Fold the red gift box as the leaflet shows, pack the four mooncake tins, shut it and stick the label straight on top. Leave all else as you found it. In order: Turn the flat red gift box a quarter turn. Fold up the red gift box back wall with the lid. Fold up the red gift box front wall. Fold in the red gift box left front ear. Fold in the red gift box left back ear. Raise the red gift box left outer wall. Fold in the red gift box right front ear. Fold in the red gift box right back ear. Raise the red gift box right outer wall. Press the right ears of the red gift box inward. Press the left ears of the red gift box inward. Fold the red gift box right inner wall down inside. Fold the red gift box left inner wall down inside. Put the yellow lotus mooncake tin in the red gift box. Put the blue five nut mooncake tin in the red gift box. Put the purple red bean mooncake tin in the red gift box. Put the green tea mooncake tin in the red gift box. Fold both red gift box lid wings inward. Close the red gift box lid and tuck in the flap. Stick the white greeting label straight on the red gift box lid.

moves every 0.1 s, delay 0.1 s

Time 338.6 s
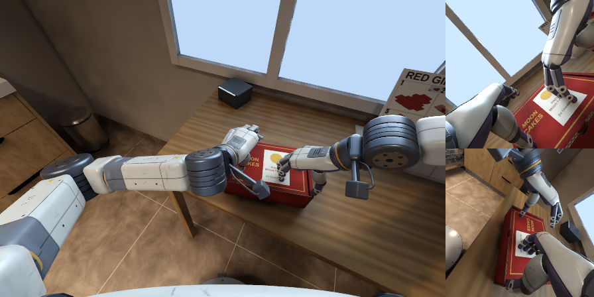C550 R552613312508600495419509557071t515505624i521589626m504592625r487590621l473591608e630521267 L521608334523590538453544424096t515511624i521395624m504394626r488393621l472396602e418597306 E500550

Rm499493501 Lt501505498
R504502500t500491500i500509500m499503501r500509500l500507497 L500502501t501506498
R504491500t500483499i500514500m499514502r500514500l499513494 L500491501
R507480501498502498500m499516501 L496479501t501507498
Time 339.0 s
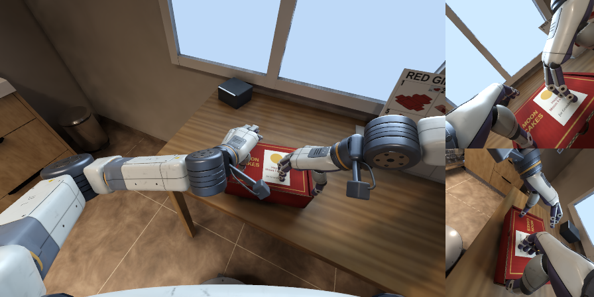C550 R553613312508600495419510557073t515503624i521590626m504591625r487591622l473593608e630520266 L521608334523590538453544424096t515510623i521395624m504394626r488393621l472396602e418597306 E500550

R516471504500503499500i500507499m500514499r500507500 L484471501501501499500t500502500
R527470506501505501500i500504499m501504498r500505500 L469473499500502500500t499498501e468479496
R538472508502506503500 L457478498499503501500t499496502e453477488
R540477510503507503500 L456482498499503501500e451478482
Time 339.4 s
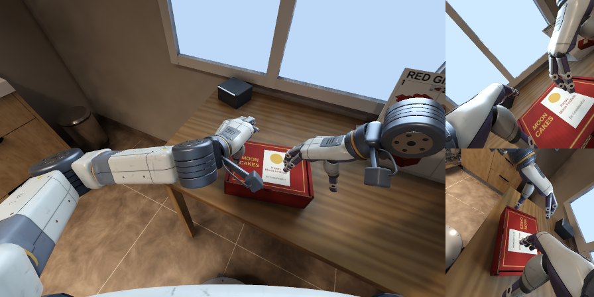C550 R558604313509599494421510560096t515488623i521604625m503608626r487605622l472604602e634522256 L516600334524589538452545424096t516516622i521395624m504394626r488393621l472396602e413592306 E500550

R532484508502505503500 L465488500499503500500e460484481
R523489506501504501500e512543481 L475492500
R517492505501502501500e508560493 L481495500
R516492505501503500500e505583501 L482495500500501501500
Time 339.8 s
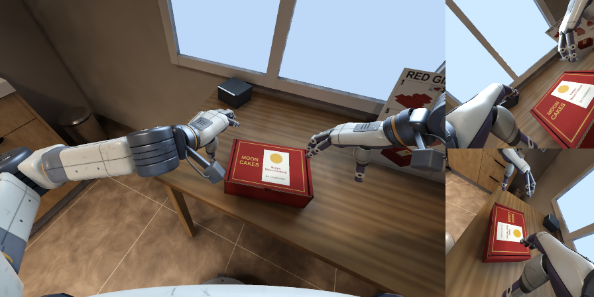C550 R570596316504600497425505566096t515488623i521605624m504607625r487607622l472604602e642541242 L502594333525590536449544426096t515512623i521395624m504394626r488393621l472396602e397585300 E500550

R517493504501503501500e499578504 L483494500
R526489506501505501500 L474491500499502501500
R536484508502506502500 L462488500498503501500
R531484507502505502500 L464489499
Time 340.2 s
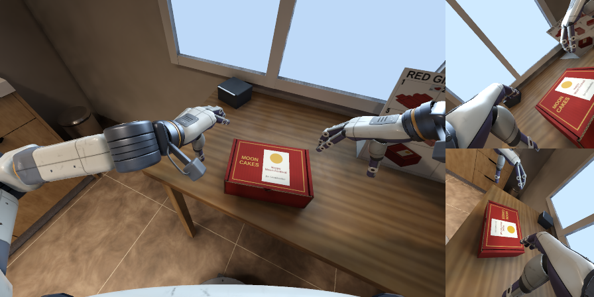C550 R577593318502600498428503569096t515488623i521605624m504607625r487607622l472604602e642569242 L494592333525590535448543426096t515512623i521395624m504394626r488393621l472396602e388581294 E500550

R517491503 L480494499
hold
L501500501500500500500
hold
